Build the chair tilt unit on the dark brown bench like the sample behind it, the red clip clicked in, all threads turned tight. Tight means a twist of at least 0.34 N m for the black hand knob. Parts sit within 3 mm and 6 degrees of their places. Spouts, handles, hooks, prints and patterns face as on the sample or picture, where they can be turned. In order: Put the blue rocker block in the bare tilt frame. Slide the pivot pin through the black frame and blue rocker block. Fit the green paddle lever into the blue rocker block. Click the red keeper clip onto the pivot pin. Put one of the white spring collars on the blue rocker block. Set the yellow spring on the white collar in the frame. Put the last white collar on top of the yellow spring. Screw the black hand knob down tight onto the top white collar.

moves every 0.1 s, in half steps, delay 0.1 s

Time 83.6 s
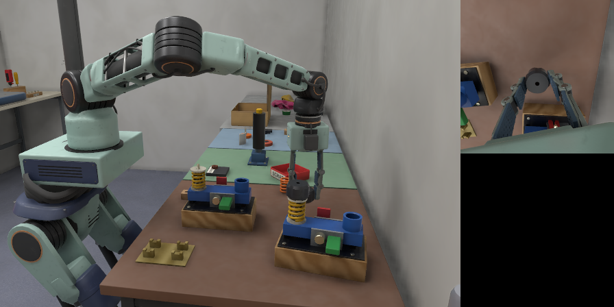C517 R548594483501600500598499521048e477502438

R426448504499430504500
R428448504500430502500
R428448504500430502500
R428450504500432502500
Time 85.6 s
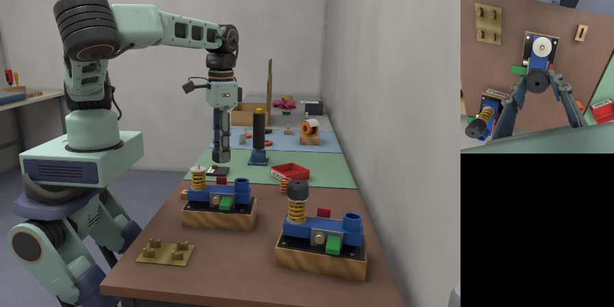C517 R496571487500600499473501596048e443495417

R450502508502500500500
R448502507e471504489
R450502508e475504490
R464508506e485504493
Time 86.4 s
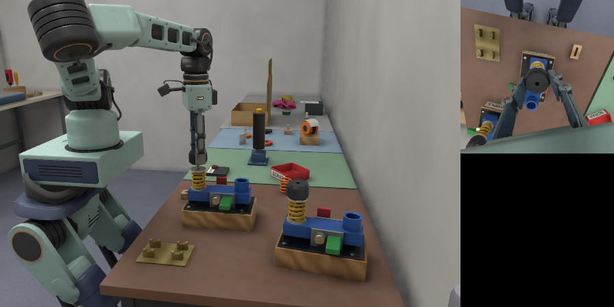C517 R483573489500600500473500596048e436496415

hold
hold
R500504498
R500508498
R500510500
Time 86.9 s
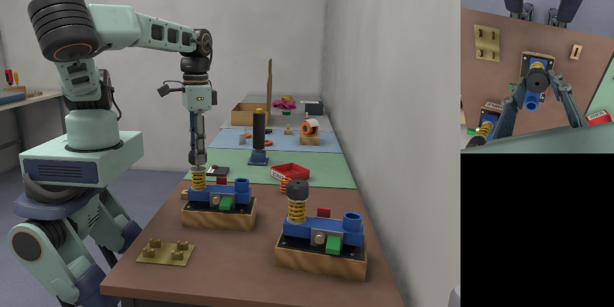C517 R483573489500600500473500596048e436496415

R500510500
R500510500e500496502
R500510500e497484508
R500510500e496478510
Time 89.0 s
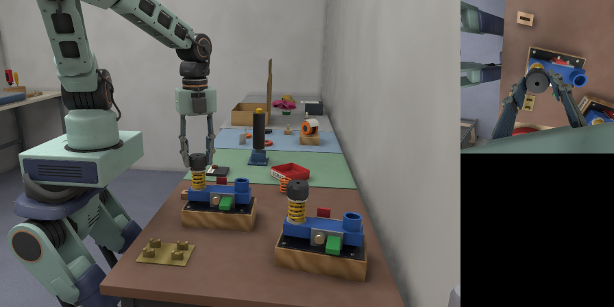C517 R483576489501600501600499500048e426466434

R500504502499608504500
R500504502499608504500e496448572
R502504502499608504500
R502504502499606504500
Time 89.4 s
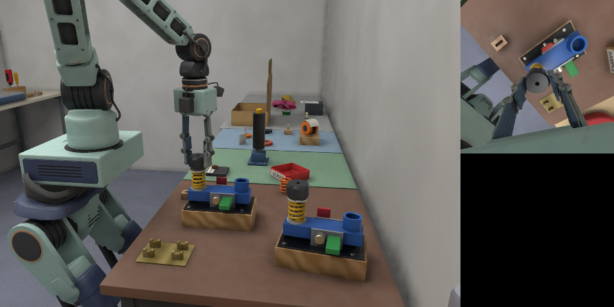C517 R483576489501600500576499435048e423454450

R502504502499606504500e501462575
R502504502502606502500
R502504500502606502500
R502504500502606502500
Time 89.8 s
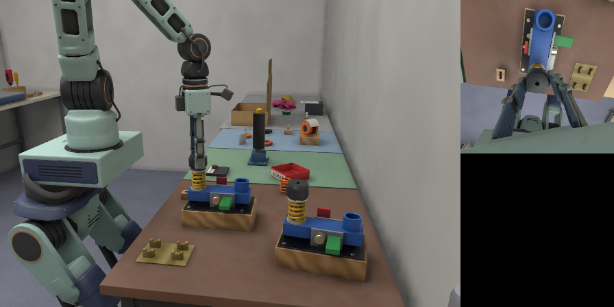C517 R483576489500600499495499400048e422446468

R502504500502606500500
R502504500502606500500
R502504500500608500500
R502504500500606500500
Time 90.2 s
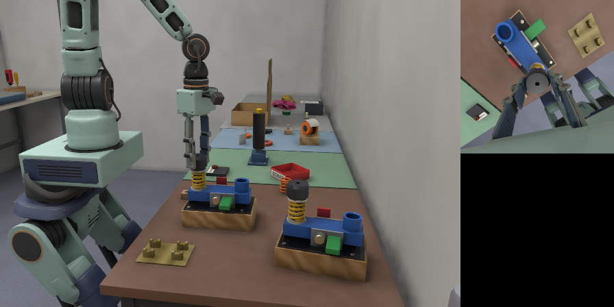C517 R483576489499600500424499434048e423443485

R502504498500608500500
R502504498500598500500
R500504498500562500500
hold
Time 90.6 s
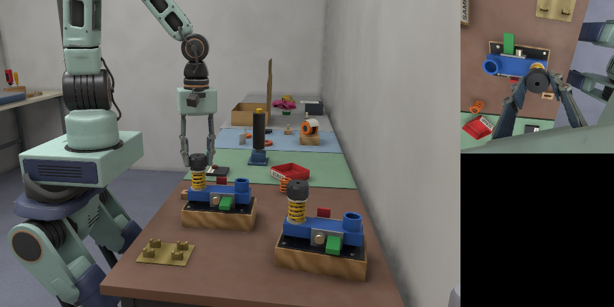C517 R483576489499600500401499486048e423442489

hold
hold
R500504498498538500500
R500504498498578500500
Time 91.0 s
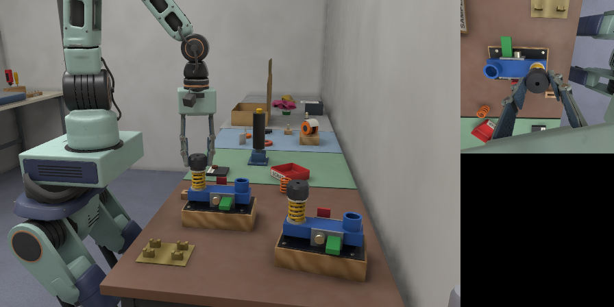C517 R483576489499600500400499498048e423442489

R500504498498594500500
R500504498498594500500
R500504498498594500500
R500504498498588500500
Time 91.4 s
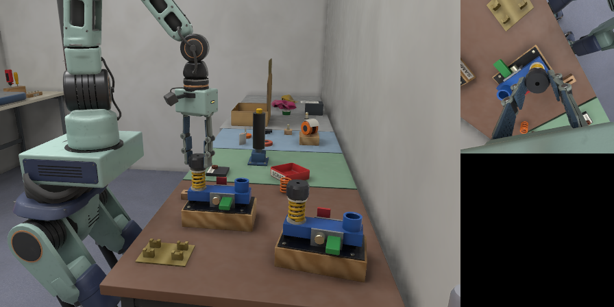C517 R483576489500600501423499563048e423442490

R500504498498556500500
hold
hold
hold
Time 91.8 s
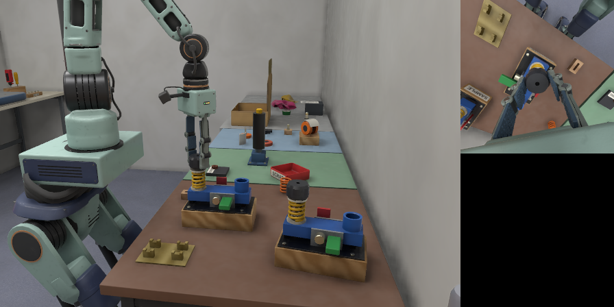C517 R483576489500600501441499581048e423442491

R500500500500500500500
hold
hold
hold
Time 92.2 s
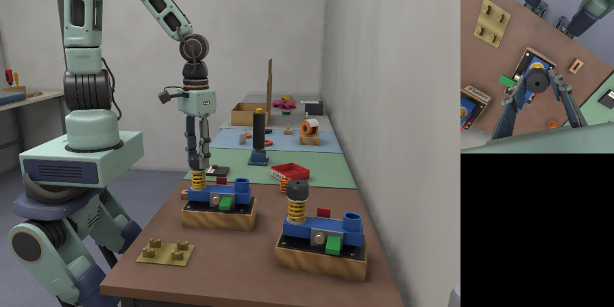C517 R483576489500600501441499581048e422442491

R502500500500498500510
hold
R500500500
hold
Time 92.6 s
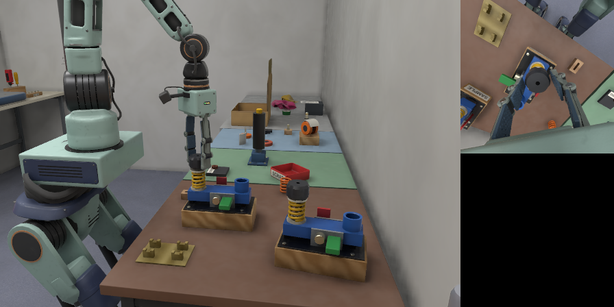C517 R483576489500600501441499581058e423442491

R498502500498484500500
R500504500498442500500
R500504500500406502500
R500502500502396502500e503502484
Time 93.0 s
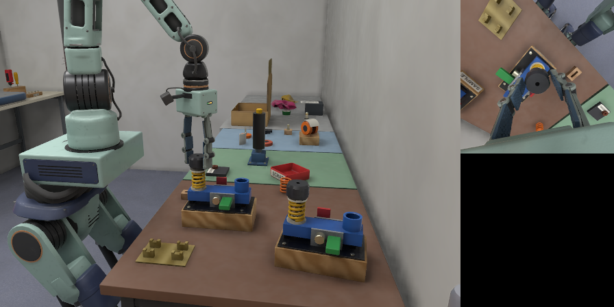C517 R483576489499600500414499551058e423442488

R500500500502396500500e499500494
R500500502500392498500
R498500500500392500500
R498500500500392500500
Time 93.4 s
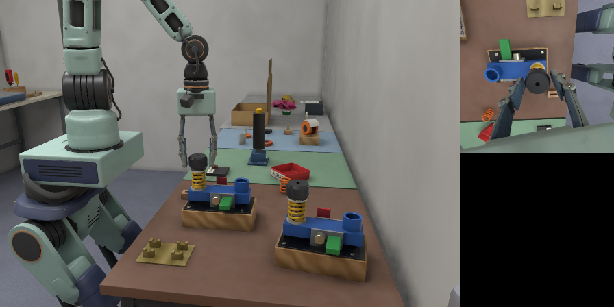C517 R483576489499600500407499464058e423443485

R500500500502394500500e498510429
R500500500502394500500
R500500498502396500500
R500500500500394500500
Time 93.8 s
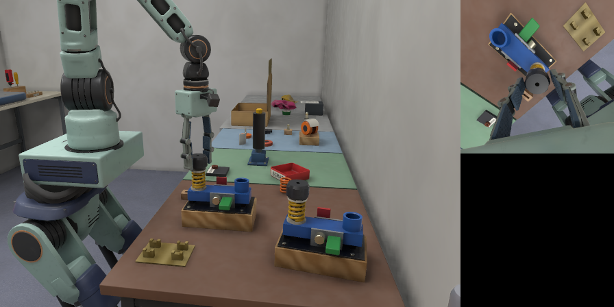C517 R483576489499600500461500408058e423446469

R500500500500394500500e506532416
R500500500500394500500
R500500500502394500500
R500500500500396500500e511546421
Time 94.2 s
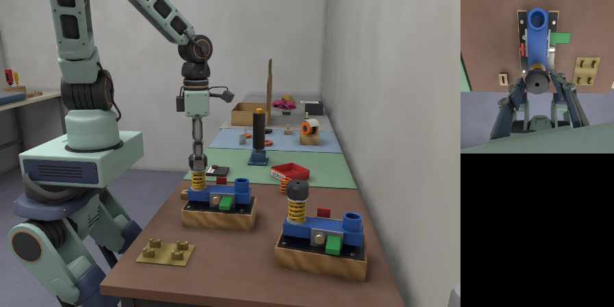C517 R483576489499600500531501405058e424454451

R500500500500396500500
R500500500500394500500
R500500500500394500500e517556434
R500500500500396500500
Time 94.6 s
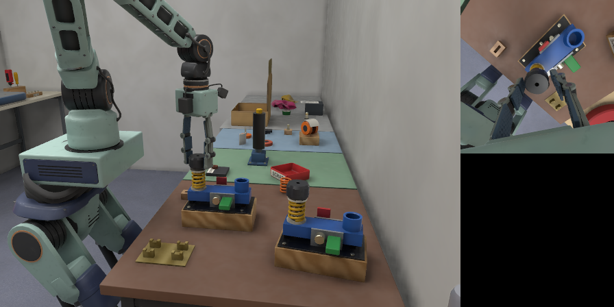C517 R483576489500600500590500456058e427465435

R500502500502396500500
R500500502500394500500e519562450
R500500500500392500500
R500500500500392500500
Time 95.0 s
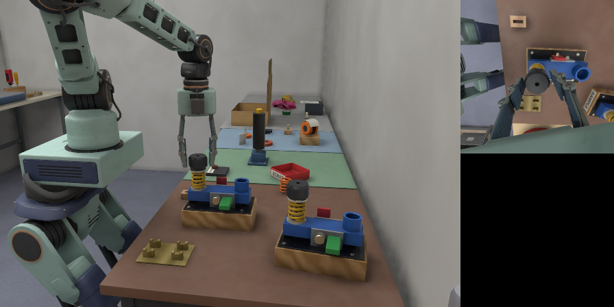C517 R483576489499600500590500543058e431478424

R500500500500394500500e520556465
R500502500500394500500
R500502500500412500500e518548477
R500500502500452500500
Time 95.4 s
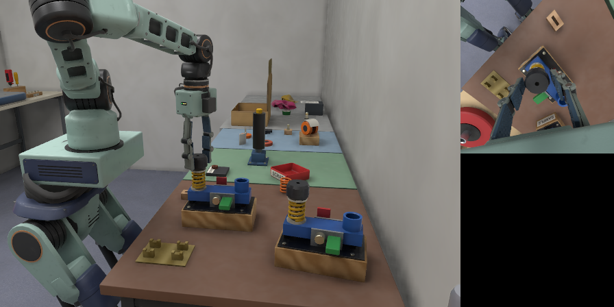C517 R483576489499600500545500589058e435490417

R500500500500486500500
R500500500
R500500500500502500486
hold
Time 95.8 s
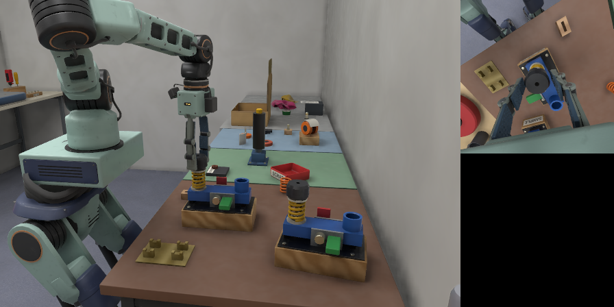C517 R483576489499600500540500592056e435491417

R500500500500500500500
hold
hold
R500500500500500500494
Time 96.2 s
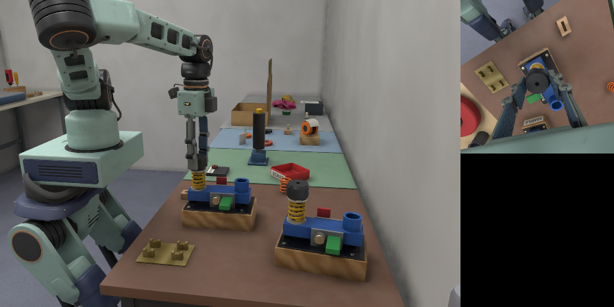C517 R483576489499600500540500592048e435491417

R500500500500516500500
R500500500500558500500
R500500500500594500500e484452524
R500500500500606500500
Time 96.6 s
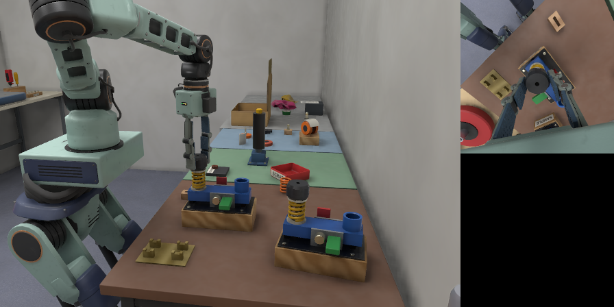C517 R483576489499600500571500570048e433485420

R500500502500606500500e484444536
R500500502498606500500
R500500502500608500500e484442546
R500500502500606502500
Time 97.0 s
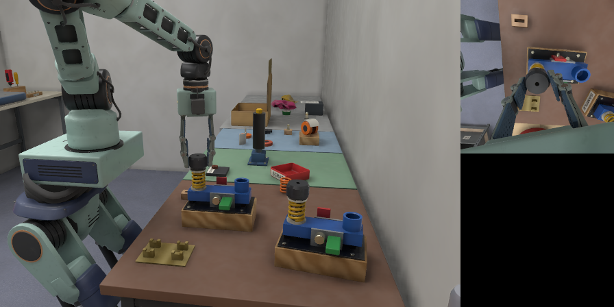C517 R483576489500600500599500487048e429472428

R500500502500606502500e486444557
R500500502498608502500
R500500502500606502500e491446565
R500500500500608502500
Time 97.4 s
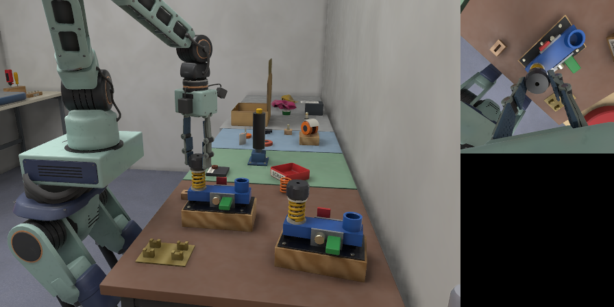C517 R483576489500600500567500426048e425460442

R502500500500606502500e494454572
R502500500500606502500
R502502500500606502500e495462578
R500502500500606500500
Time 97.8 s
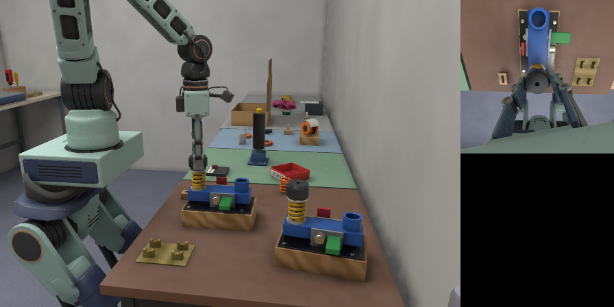C517 R483576489499600500493500400048e423450459

R500502500500608500500e496470581
R500502500500606502500
R500502500498606500500
R500502500498606500500
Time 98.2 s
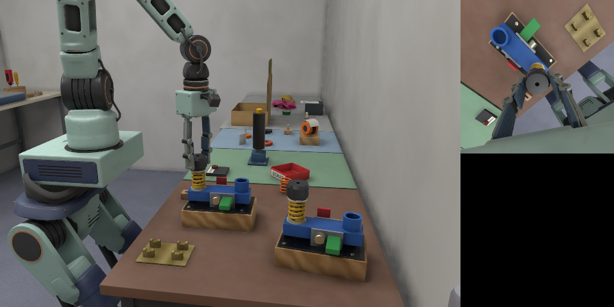C517 R483576489500600501417500444048e423444477

R500502500498606500500
R500502500498608502500
R500502500498606502500
R500502500498606502500
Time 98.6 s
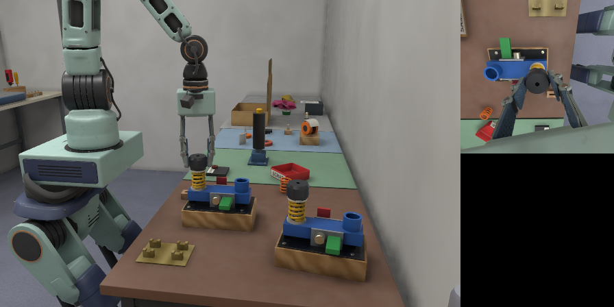C517 R483576489500600501402500521048e423442487

R500502500498606502500
R500502500500606502500
R500502500500588502500
R500502500500548502500
